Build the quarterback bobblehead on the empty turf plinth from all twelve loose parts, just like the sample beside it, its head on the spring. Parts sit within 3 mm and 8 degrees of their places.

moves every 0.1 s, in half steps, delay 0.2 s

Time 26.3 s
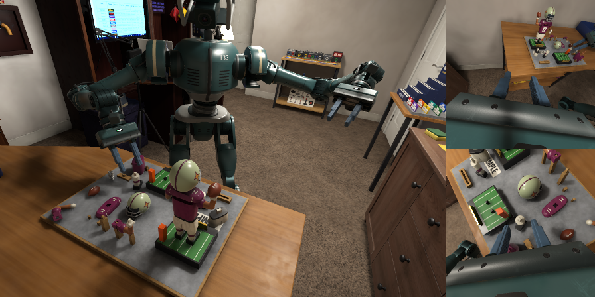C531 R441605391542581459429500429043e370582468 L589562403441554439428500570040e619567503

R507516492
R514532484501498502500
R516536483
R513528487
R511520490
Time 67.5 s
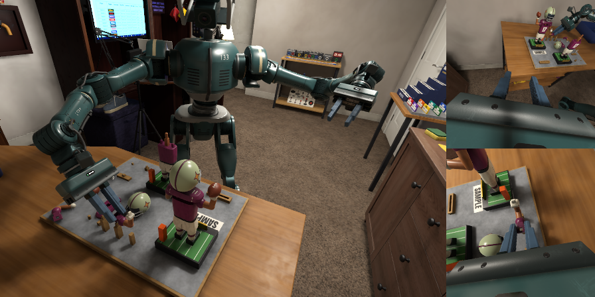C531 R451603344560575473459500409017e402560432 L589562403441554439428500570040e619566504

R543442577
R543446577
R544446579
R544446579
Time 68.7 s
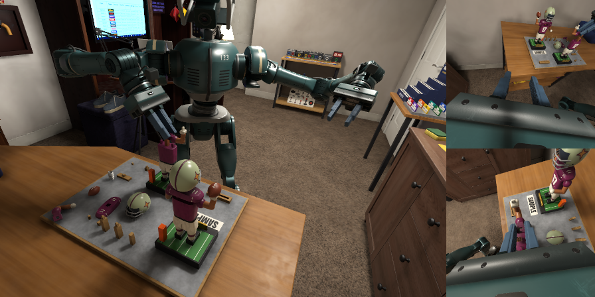C531 R474572388559576473459499409017e380544446 L589562403441554439428500570040e619566504

R499516498
R500506500
R500502500
R500502500
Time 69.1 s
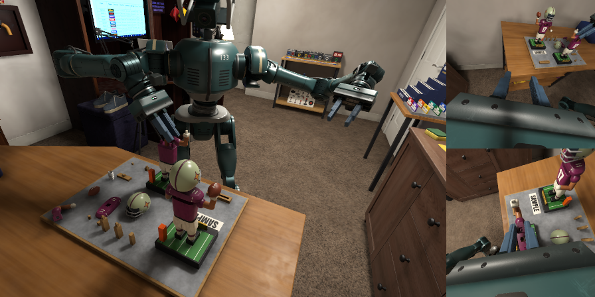C531 R475576389559576473459500409017e380545446 L589562403441554439428500570040e619566504

hold
hold
hold
R500504500
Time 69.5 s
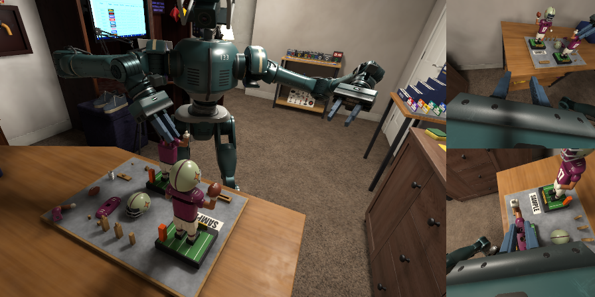C531 R475576390559576473459500409017e380545446 L589562403441554439428500570040e619566504

R500510500500502500500
R500512500
R500510500
R500510500
R500512500
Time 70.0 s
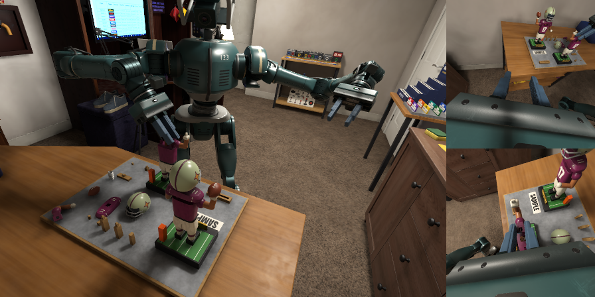C531 R475578390559576473458500409017e379546446 L589562403441554439428500570040e619566504

R500510500
R500506500
R500504500
R500504500
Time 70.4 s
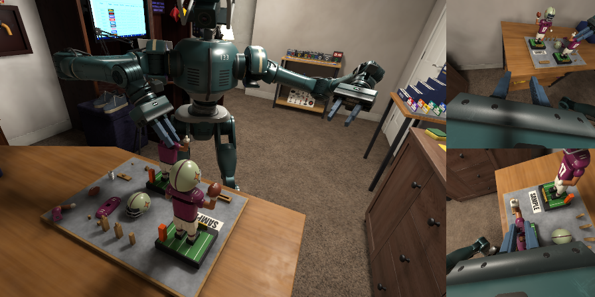C531 R475580390559576473458500409017e379547446 L589562403441554439428500570040e619566504

hold
hold
R500502500500500500512
hold
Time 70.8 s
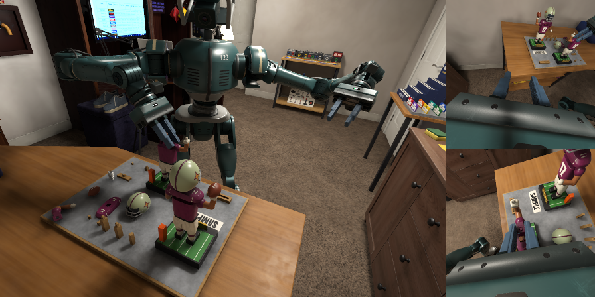C531 R475581390559576473458500409017e379547446 L589562403441554439428500570040e619566504

hold
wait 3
R491488505
R479474508
R471454513502504504500
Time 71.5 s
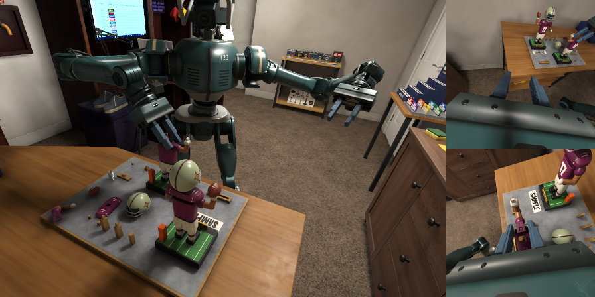C531 R475581390559576473458500409029e379547446 L589562403441554439428500570040e619566504

R463444512504508507500
R446458491505512511500
R429486466509516513509
R418520452510518515500
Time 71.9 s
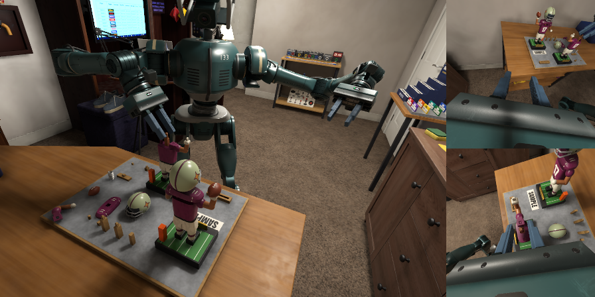C531 R469573392556578472456500410029e376544449 L589562403441554439428500570040e619566504

R413540448510518515500e496502504
R409552448510518515500e496502504
R409552448512518514500
R411552448511518512500
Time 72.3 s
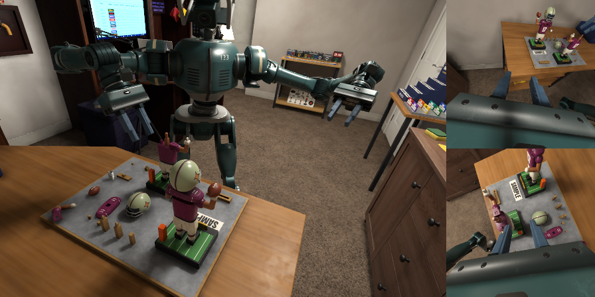C531 R453575383545585471445500416038e375543451 L589562403441554439428500570040e619566504

R412552450511518512500
R412552450512518514500
R411552448512518514500
R413550448511518512500
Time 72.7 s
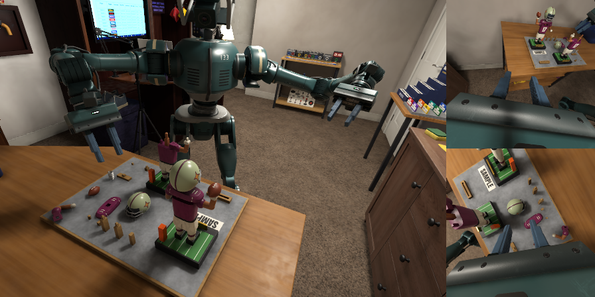C531 R435585372534590473435502424038e375545450 L589562403441554439428500570040e619566504

R412552450513518512500
R415556451513518512500
R423560454513516512500
R449556465509514509500
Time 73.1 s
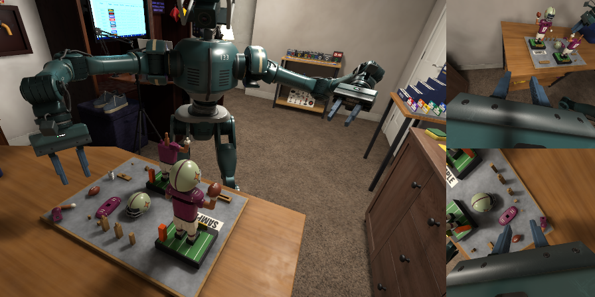C531 R417596361522595478426502433038e381547445 L589562403441554439428500570040e619566504

R473548478505510506500
R492532488
R499520494501502502500
R501510497
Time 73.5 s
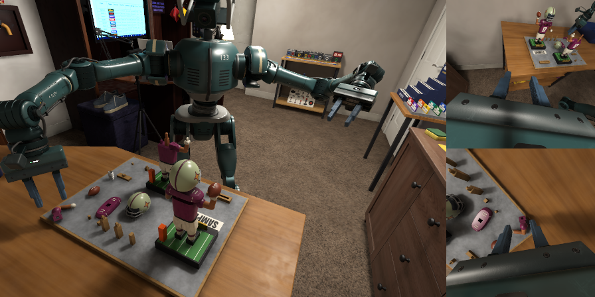C531 R406608354515598484419503441038e390552438 L589562403441554439428500570040e619566504

hold
hold
hold
R504520498498500501500
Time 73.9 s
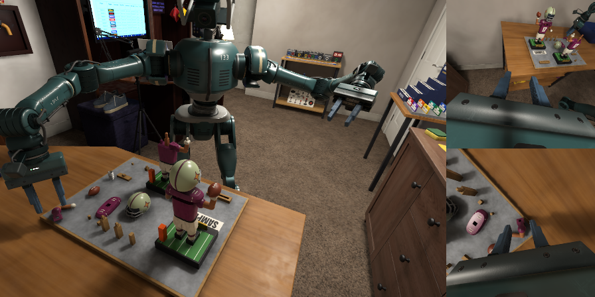C531 R405611353514598484419503442038e392553437 L589562403441554439428500570040e619566504

R506538495496500500500
R508544494
R505534493
R504526496
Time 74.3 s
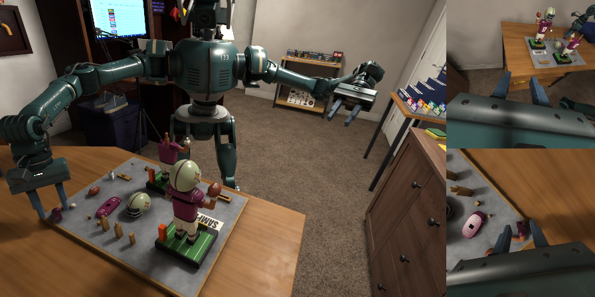C531 R406616352514597483419501442038e392555437 L589562403441554439428500570040e619566504

R501518497500502500500
R502508499
hold
R500500500
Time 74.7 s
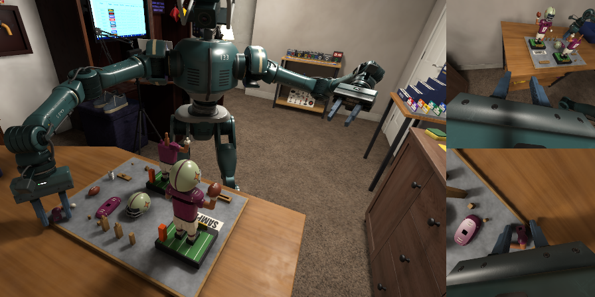C531 R407621351514597482418502442038e394558436 L589562403441554439428500570040e619566504

R499500498500500500462
R500500500
hold
hold
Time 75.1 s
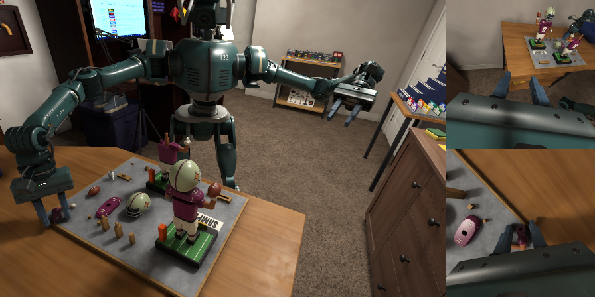C531 R407621351514597482418502442030e394558436 L589562403441554439428500570040e619566504

hold
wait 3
R500490500
R501480502
R509466504496496497500
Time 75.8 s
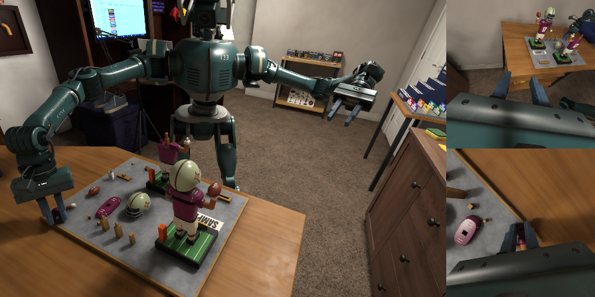C531 R407621351514597482418502442017e394558436 L589562403441554439428500570040e619566504

R520454512490490494500
R543442528485486488500e435470544
R566432543480482483500
R581432553478480480500
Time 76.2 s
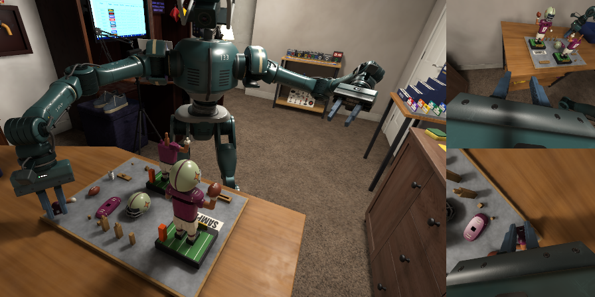C531 R409614352517597480420501440017e389555438 L589562403441554439428500570040e619566504

R584434556478478480500
R585438558480478479500
R587436557482478478500
R587436557481478476500
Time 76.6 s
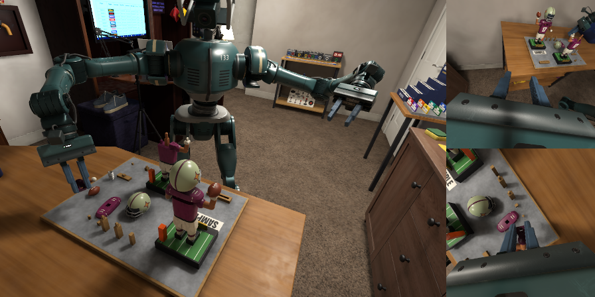C531 R423600363531590468429500429017e376550450 L589562403441554439428500570040e619566504

R585436558481478476500
R583438559484478477500
R585438558486478476500
R586438560485478474500
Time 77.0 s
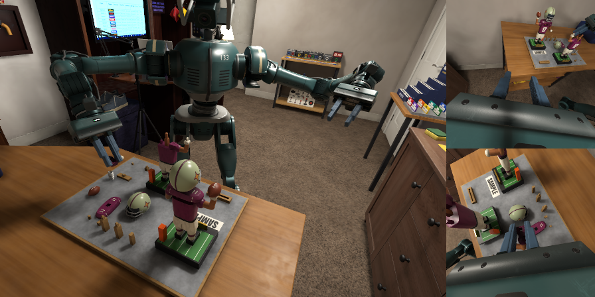C531 R441587375550578463441499419017e369550457 L589562403441554439428500570040e619566504

R584442561486480476500e493492513
R572460553489482479500e495496507
R559482542491486482500
R532508524496492488500
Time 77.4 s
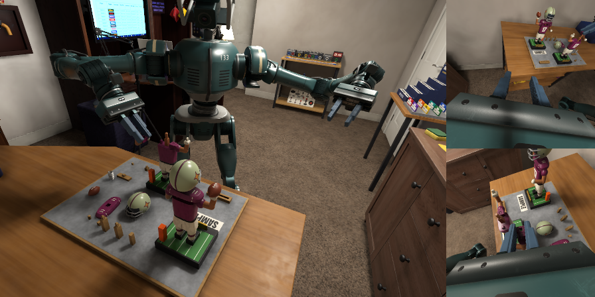C531 R458574388568564464453499411017e367549460 L589562403441554439428500570040e619566504

R511520508
R500522500
R499516498
hold
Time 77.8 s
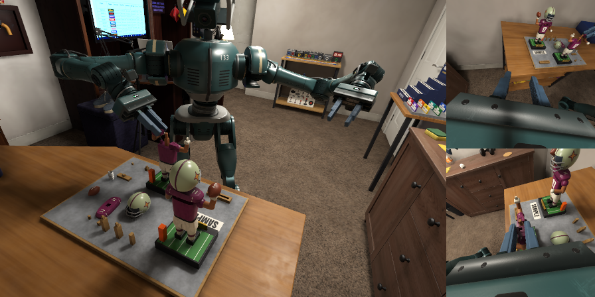C531 R466574394575557466459500409017e367551461 L589562403441554439428500570040e619566504

hold
R500502500
hold
hold
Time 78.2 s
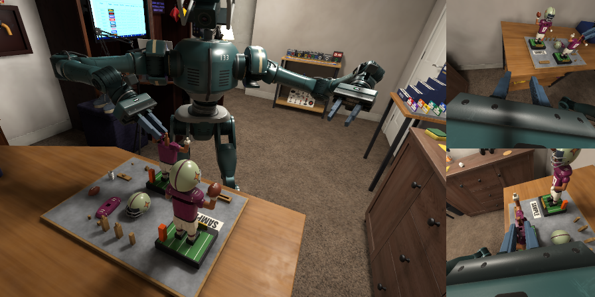C531 R466576393575557466459500409017e367551461 L589562403441554439428500570040e619566504

hold
R502506499500498500500
R503512501
R502514499500498500500
R500512500
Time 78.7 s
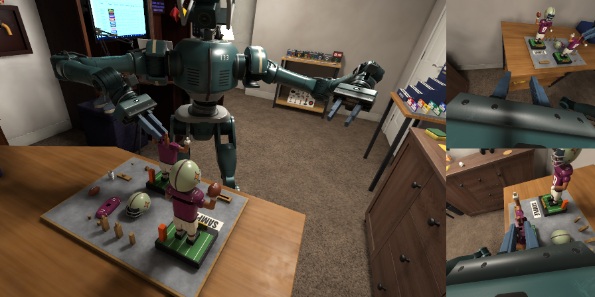C531 R466577393575557467460500408017e367551461 L589562403441554439428500570040e619566504

R500510500
R500510500
R500510500
R500508500500502500500
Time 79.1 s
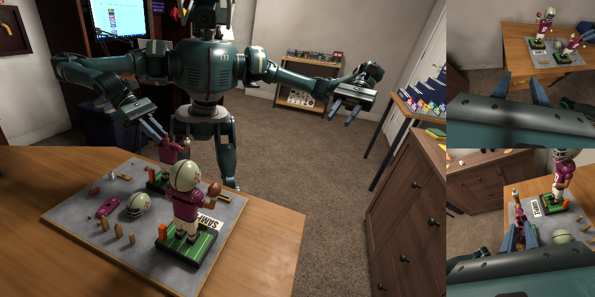C531 R466579393576557467460500408017e367552461 L589562403441554439428500570040e619566504

R500506500
hold
hold
R500504500501500502512
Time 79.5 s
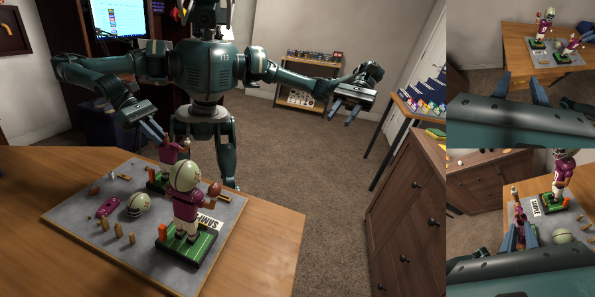C531 R466581393575557466460499409017e367553461 L589562403441554439428500570040e619566504

hold
hold
R500504500500500500500
hold
hold
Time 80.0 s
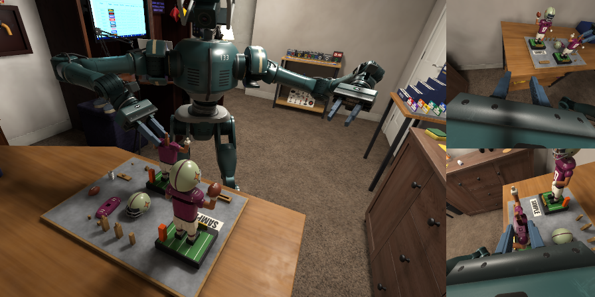C531 R466581393575557466460499409029e367553461 L589562403441554439428500570040e619566504

R489494505
R476482510500502500500
R461472506501512502500
R453474501504522507500
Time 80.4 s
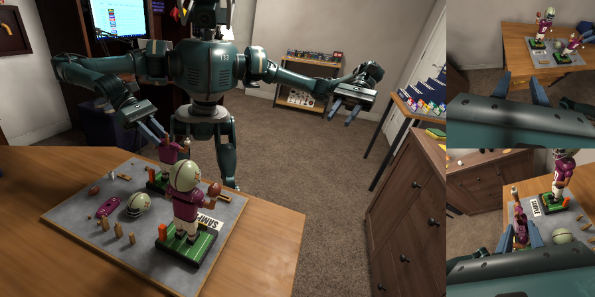C531 R466581394575557467460500409029e366553461 L589562403441554439428500570040e619566504

R453482488505530509500
R457492472507536510529
R461502463507538510500
R464508460507538510500
